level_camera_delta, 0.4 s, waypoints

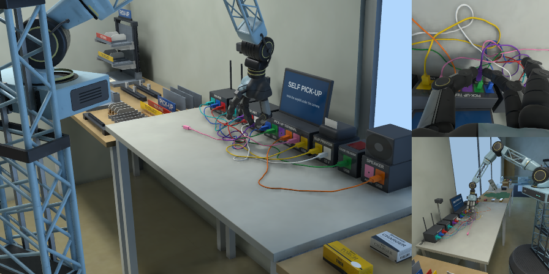R 148 601 1857, -3 98 18, -66 -16 73, 7, tips 0 -17 175, 30 95 176, 0 13 177, -30 95 176. Base. Camera 705, -1 33 94, 100 4 0

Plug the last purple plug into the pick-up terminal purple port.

R547547511501510499493t500515494i500500500m500477489r500500500 B500500500
